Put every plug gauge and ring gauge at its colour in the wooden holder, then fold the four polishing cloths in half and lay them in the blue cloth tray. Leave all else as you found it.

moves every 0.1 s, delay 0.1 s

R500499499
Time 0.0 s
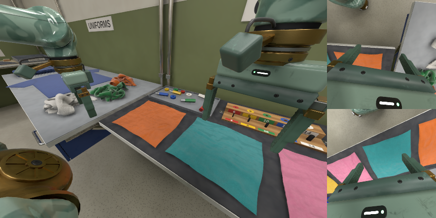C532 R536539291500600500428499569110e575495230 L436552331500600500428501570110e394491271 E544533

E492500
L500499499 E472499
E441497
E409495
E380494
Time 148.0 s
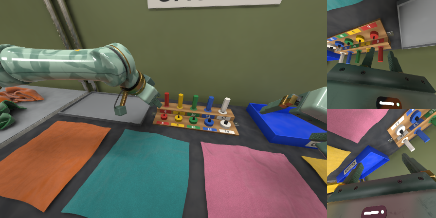C535 R582550304517575564423470556110e627518222 L494559341536579550430487570039e402518303 E520536

R478502493494516508500 L488500494497515509500
R477502494494516508494 L488501493497515509500
R475503495494516508500 L489501493497515509503
R473503496494516508489 L489500493497515509500
R471504498494516508500 L488500493497515509500
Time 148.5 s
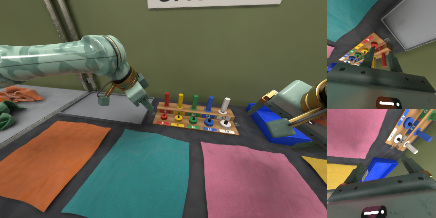C535 R569552301523584549449468580104e618511235 L488560338534587536455482588041e398519302 E520536

R469504500494516508491 L488500493497515508500
R467504501494516508500 L488501494497515508500
R466504502494516508492 L487501494497515509500
R466505502494516508500 L487500493497515509500
R466505502495516508491 L488499493497515509503
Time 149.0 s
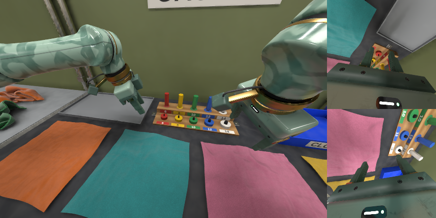C535 R552554301521593531480473594080e605509251 L481560334528594521485482597042e397520301 E520536

R465505502495516508500 L488500493497515509500
R465505502494516508492 L487500494497515509500
R465504503494516508500 L487500494497515509500
R465504503495515508491 L487500494497515509500
R465505502495515508500 L488499494497515509500
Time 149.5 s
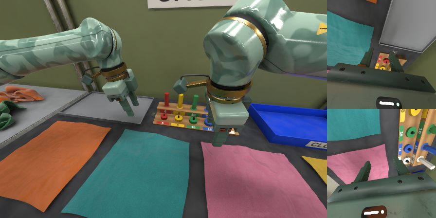C535 R531557303513598512517485597055e588513265 L474560331515599508519489598045e398519301 E520536

R466505502495516508494 L488499494497514508500e503493499
R470504502496514507500 L489500494497512507500
R475502502496511506500 L490499495498510506500
R481501501497508505500 L493499496498508505500
R487501500499506503500 L495499498499506504500
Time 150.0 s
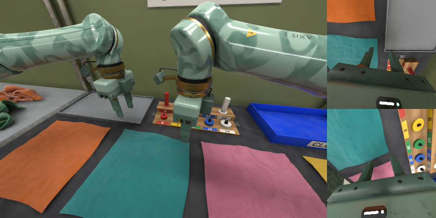C535 R516559303503600502541497591048e578517270 L468560328504600502541497591045e399516301 E520536

R494501500500503502500 L498500499
R498500500500501501497
hold
hold
hold
hold
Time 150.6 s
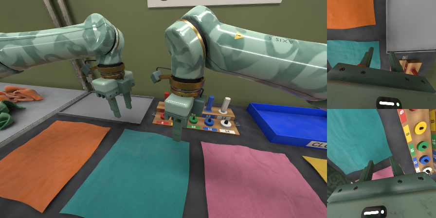C535 R512559304500600500546500589045e576519271 L467560328500600500545500589045e399516301 E520536

hold
B500501501
B497506507
L499499499 B492515519
B487525533
B482534544
B479539551
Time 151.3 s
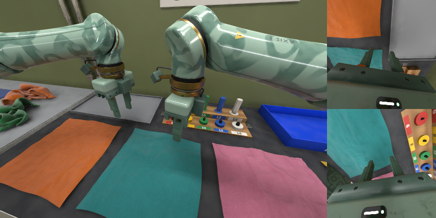C535 R512559304499600500546500589045e572519273 L467560328500600500545500589045e394516299 E520536

B477541553
L500499499 B477540553
B480537548
B484530539
B489521528
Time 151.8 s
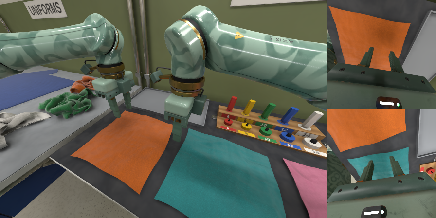C535 R513559304500600500546500589045e577519272 L467560328501600500545499589045e400516301 E520536

B495510514
hold
hold
hold
hold
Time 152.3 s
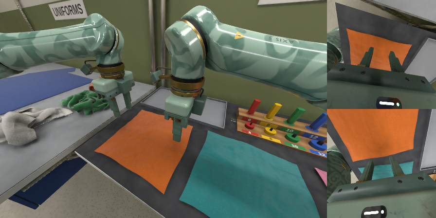C535 R512559304500600500546500589045e576519271 L467560328500600500545500589045e399516301 E520536

hold
hold
R500503499 L500503499
R499508498 L499508499
R499514498 L499514499
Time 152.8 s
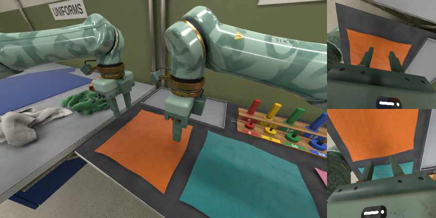C535 R512560304500600500546500589045e576519272 L467560328500600500545500589045e399516301 E520536

R499518498 L500519498
R499523497500501500500 L500524498500501500500
R499526497 L499526499
R499524497 L499524499
R499518498 L499519498
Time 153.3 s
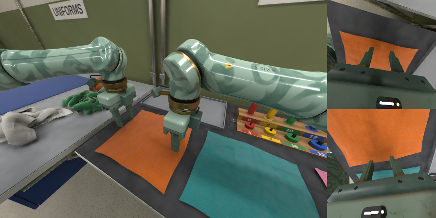C535 R512572303500600500547500588045e578528273 L466573327500600500546500589045e398523302 E520536

R500512499 L500513498
R500508499 L500508499
R500505499 L500505500
R500504499 L500504500
R500503500 L500502499
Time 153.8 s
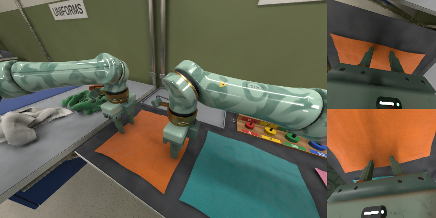C535 R512578302500600500547500588045e578531274 L466579327500600500546500589045e397526303 E520536

R500502500 L500501499
hold
hold
R500501500500500500494 L500502499500500500495
R500502500500500500490 L500503499500500500490
hold
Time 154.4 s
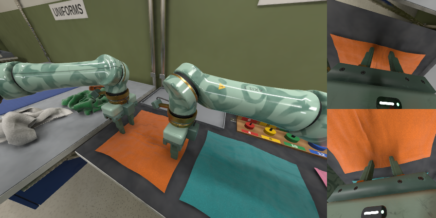C535 R512579303500600500547500588040e578532274 L466579327500600500546500589040e397526303 E520536

hold
R500502500500500500494 L500503500500500500495
hold
hold
hold
R500502500500500500494 L500503501500500499494
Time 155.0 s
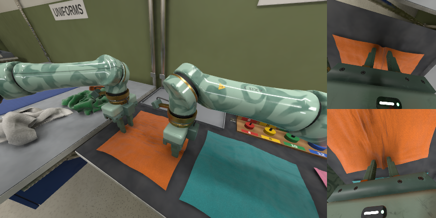C535 R512579303500600500547500588030e578532274 L466579327500600500546500589031e397526303 E520536

hold
hold
hold
R500502500500500500495 L500503500500500500494
hold
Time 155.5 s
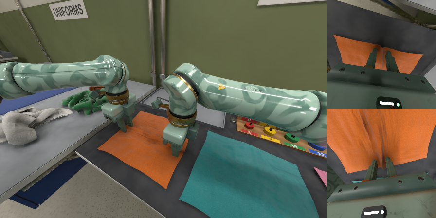C535 R512579303500600500547500588020e578532274 L466579327500600500546500589020e397526303 E520536

hold
hold
R500502500500500500494 L500503500500500500494
hold
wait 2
R500502500500500500495 L500503501500500500495
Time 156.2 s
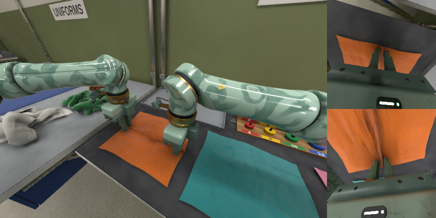C535 R512579303500600500547500588015e578532274 L466579327500600500546500589015e397526303 E520536

hold
hold
hold
R500502500500500500496 L499503500500500500496
hold
R500502500500500500503
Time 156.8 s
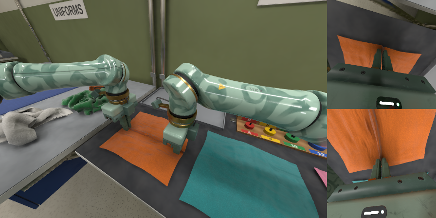C535 R512579303500600500547500588005e578532274 L466579327500600500546500589005e397526303 E520536

hold
R500502500500500500495
hold
hold
hold
hold
hold
L500503500500500500500
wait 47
R500499499 L499500500
R500496499 L499497500
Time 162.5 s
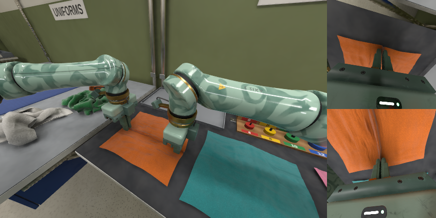C535 R512579303500600500547500588002e578532274 L466579327500600501546500589005e397526303 E520536

R500491500 L500492500500500500495
R500487500 L500487499
R500484499 L500484499
R500482499 L500482499
R500481499 L500480499
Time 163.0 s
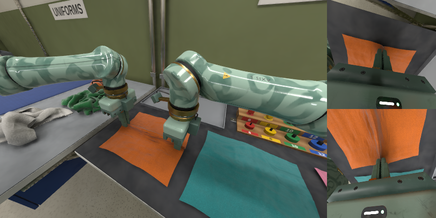C535 R512572302499600500547500588002e578527273 L466573327500600500546500589002e397523302 E520536

R500481500 L500480499
R500481500 L500481500
R500480500e497490498 L500481500501500499500
R500480500502500499500 L500480500502500499500
R500479500503500498500 L501478500502500499500
